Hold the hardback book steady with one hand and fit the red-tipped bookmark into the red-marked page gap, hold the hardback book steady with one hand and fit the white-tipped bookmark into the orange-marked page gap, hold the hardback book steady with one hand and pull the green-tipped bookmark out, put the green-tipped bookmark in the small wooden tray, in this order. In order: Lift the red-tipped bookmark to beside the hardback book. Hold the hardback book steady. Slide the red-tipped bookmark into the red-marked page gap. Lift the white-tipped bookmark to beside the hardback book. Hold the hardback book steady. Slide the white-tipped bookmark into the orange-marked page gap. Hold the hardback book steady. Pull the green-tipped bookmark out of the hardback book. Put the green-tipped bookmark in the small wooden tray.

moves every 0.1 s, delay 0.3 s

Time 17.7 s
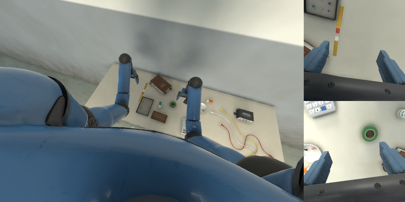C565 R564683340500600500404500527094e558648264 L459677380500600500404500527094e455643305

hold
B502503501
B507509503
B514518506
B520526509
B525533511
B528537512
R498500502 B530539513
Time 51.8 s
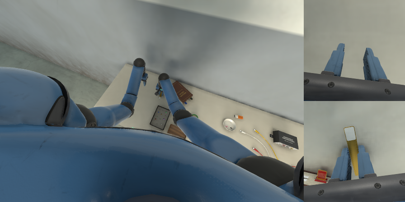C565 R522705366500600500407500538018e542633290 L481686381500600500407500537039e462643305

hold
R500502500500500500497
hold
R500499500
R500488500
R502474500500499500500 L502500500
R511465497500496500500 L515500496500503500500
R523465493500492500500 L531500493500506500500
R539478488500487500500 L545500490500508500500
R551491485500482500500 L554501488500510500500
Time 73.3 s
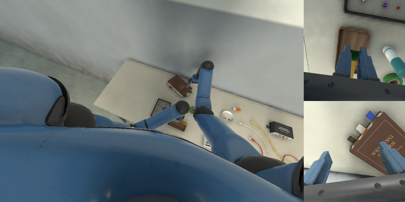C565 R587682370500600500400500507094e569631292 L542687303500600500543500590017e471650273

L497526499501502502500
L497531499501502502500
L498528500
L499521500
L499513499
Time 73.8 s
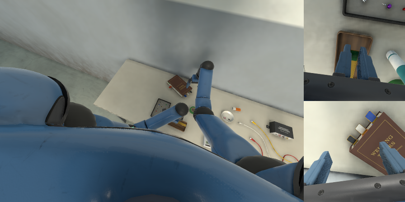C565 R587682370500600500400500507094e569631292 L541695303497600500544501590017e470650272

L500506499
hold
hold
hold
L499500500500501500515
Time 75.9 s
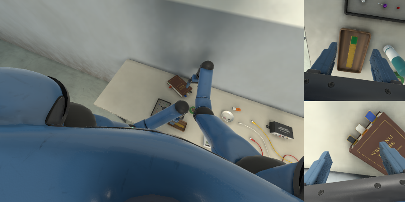C565 R587682370500600500400500507094e569631292 L541686303500600500545500589072e471650273

hold
hold
hold
hold
hold
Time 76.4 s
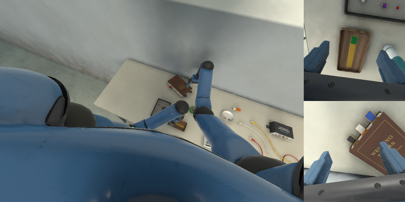C565 R587682370500600500400500507094e569631292 L541686303500600500545500589094e471650273

hold
hold
hold
hold
hold
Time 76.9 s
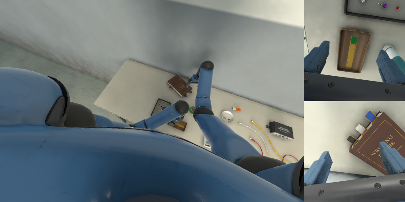C565 R587682370500600500400500507094e569631292 L541686303500600500545500589094e471650273

done
